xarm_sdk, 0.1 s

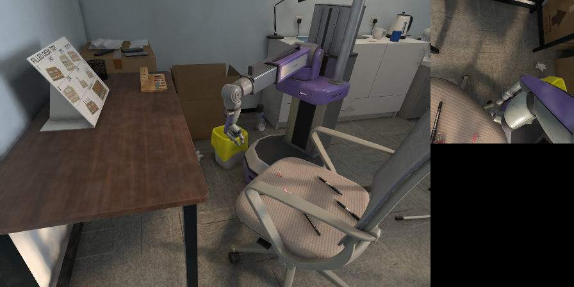R 638 176 634, -35 58 -73, 20 -72 -67, 0, tips 21 34 122, 21 62 123, 6 36 87, -9 31 78, -19 33 70. Base. Camera 1313 907 1229, -50 -69 -52, -82 58 3
arm.set_servo_cartesian([637.8, 175.9, 634.2, -137.7, 7.8, 22.7])
arm.set_gripper_position(2)
arm.move_thumb(20.7, 33.9, 122.4)
arm.move_index(21.0, 61.7, 122.6)
arm.move_middle(6.4, 36.5, 86.9)
arm.move_ring(-8.7, 31.2, 78.3)
arm.move_little(-18.6, 32.6, 70.4)
base.move(0.0, 0.0, 0.0)

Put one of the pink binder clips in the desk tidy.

arm.set_servo_cartesian([636.4, 224.8, 615.7, -137.0, 9.0, 35.5])
arm.set_gripper_position(11)
arm.move_thumb(21.2, 33.5, 122.2)
arm.move_index(21.0, 63.2, 122.6)
arm.move_middle(6.1, 36.5, 86.4)
arm.move_ring(-8.7, 31.0, 77.9)
arm.move_little(-17.4, 32.9, 71.3)
base.move(0.1, -0.1, 0.0)
